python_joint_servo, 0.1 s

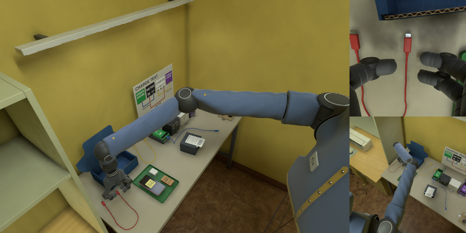R joints 89 8 -115 53 -69 13 -99, 977 -52 30, 1 0 -100, -55 -84 0, 32, tips 0 -28 159, 15 27 160, -15 26 160. Torso joints 743. Base. Camera 502 498 1047, 19 -76 -62, -98 -21 -4
arm.servo_j([1.561, 0.140, -2.001, 0.925, -1.210, 0.234, -1.733])
arm.gripper.move(0.032)
arm.move_thumb(0.000, -0.028, 0.159)
arm.move_index(0.015, 0.027, 0.160)
arm.move_middle(-0.015, 0.026, 0.160)
torso.move(0.743)
base.move(0.000, 0.000, 0.000)

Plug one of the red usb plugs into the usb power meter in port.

arm.servo_j([1.555, 0.136, -2.003, 0.915, -1.206, 0.235, -1.736])
arm.gripper.move(0.026)
arm.move_thumb(0.000, -0.023, 0.159)
arm.move_index(0.015, 0.022, 0.160)
arm.move_middle(-0.015, 0.022, 0.160)
